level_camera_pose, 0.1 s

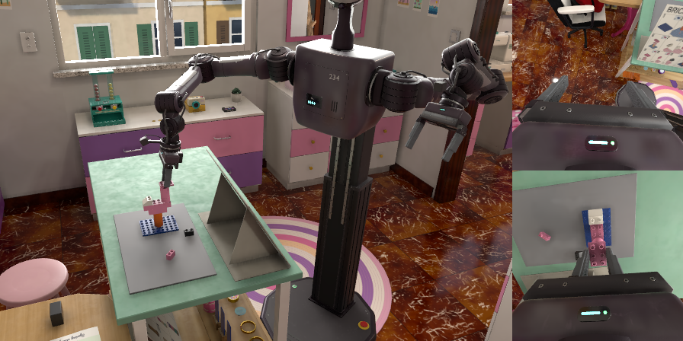R -298 774 1432, -16 99 -6, -34 0 94, 31. L 459 494 1112, -44 82 -35, -50 10 86, 110. Base. Camera 961, 1 45 89, 100 -2 0
R425693608484599494466500594031 L615624528456582465450510586110 B500500500

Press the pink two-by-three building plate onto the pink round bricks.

R426694608485599494466501594019
